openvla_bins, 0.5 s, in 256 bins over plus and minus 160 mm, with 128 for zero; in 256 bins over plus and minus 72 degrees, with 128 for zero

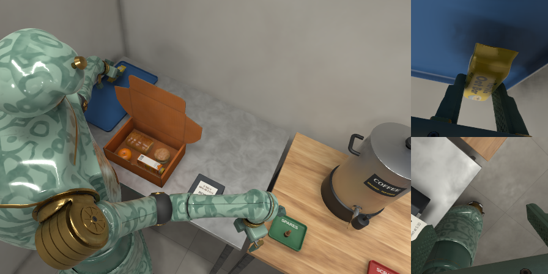R 118 296 940, -11 57 81, 42 77 -48, 110. L -450 -330 1514, 23 -7 97, -89 -43 18, 33. Base. Camera 1144, 11 -57 -81

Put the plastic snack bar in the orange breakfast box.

128 128 128 128 128 128 255 114 198 64 144 140 138 73 128 128 128
